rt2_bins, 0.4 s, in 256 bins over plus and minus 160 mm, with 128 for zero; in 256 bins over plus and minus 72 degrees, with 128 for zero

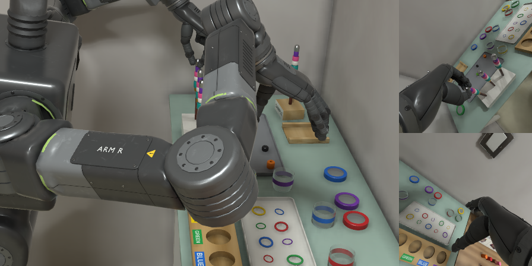R 470 -98 1055, 0 0 -100, 100 0 0, 96, tips 15 -12 123, 21 106 124, 4 106 125, -13 107 122, -28 104 102. L 364 406 963, 0 1 -100, -94 33 1, 5, tips 16 -36 124, 24 -56 126, 6 -57 125, -10 -41 56, -22 -42 51. Base. Camera 235 -1071 1584, 8 87 -48, 100 -7 4

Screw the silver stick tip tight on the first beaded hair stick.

0 128 128 128 128 128 128 0 128 128 128 128 128 128 128 128 128 128 128 128 128 128 128 129 129 128 127 127 58 255 128 128 128 128 128 128 128 128 128 128 127 127 128 128 128 128 128 128
